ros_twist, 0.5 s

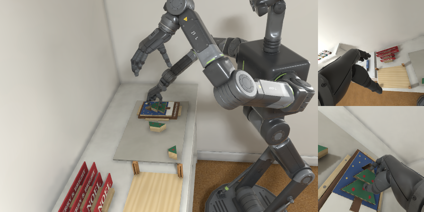R 436 -486 67, 0 0 -100, 93 -36 0, 31, tips 15 15 124, 15 79 125, 6 43 69, -10 40 60, -22 40 55. L 502 108 620, 0 0 -100, -100 0 0, 96, tips 15 12 123, 21 -106 124, 4 -106 125, -13 -107 122, -28 -104 102. Base. Camera 616 958 1040, -12 -82 -56, -98 20 -9

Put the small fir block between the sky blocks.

right_twist: {linear: {x: -0.006, y: 0.209, z: 0.039}, angular: {x: 0.00, y: 0.00, z: 0.09}}
right_gripper: {position: 0.034}
right_thumb: {thumb_x: 0.000, thumb_y: 0.000, thumb_z: 0.000}
right_index: {index_x: 0.000, index_y: 0.000, index_z: 0.000}
right_middle: {middle_x: 0.000, middle_y: 0.002, middle_z: 0.005}
right_ring: {ring_x: 0.000, ring_y: 0.000, ring_z: 0.005}
right_little: {little_x: 0.000, little_y: 0.000, little_z: 0.003}
left_twist: {linear: {x: 0.000, y: 0.000, z: 0.000}, angular: {x: 0.00, y: 0.00, z: 0.00}}
left_gripper: {position: 0.096}
left_thumb: {thumb_x: 0.000, thumb_y: 0.000, thumb_z: 0.000}
left_index: {index_x: 0.000, index_y: 0.000, index_z: 0.000}
left_middle: {middle_x: 0.000, middle_y: 0.000, middle_z: 0.000}
left_ring: {ring_x: 0.000, ring_y: 0.000, ring_z: 0.000}
left_little: {little_x: 0.000, little_y: 0.000, little_z: 0.000}
cmd_vel: {linear: {x: 0.000, y: 0.000}, angular: {z: 0.000}}
